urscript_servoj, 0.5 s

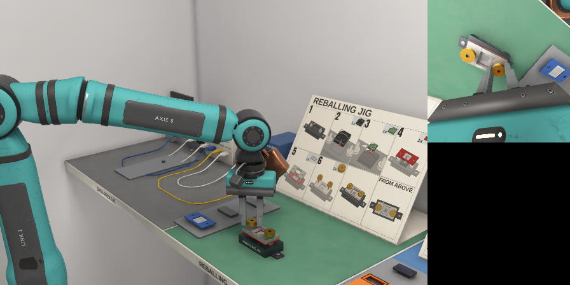R joints 54 -11 115 0 76 -72, 346 -387 56, 0 0 -100, -31 95 0, 26. Camera -670 -911 632, 81 50 -31, 51 -86 -4
servoj([0.9382, -0.1856, 2.0022, 0.0042, 1.3190, -1.2559])
rq_move(196)

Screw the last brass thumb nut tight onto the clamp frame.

servoj([0.9375, -0.1850, 2.0023, 0.0009, 1.3213, -0.0461])
rq_move(209)
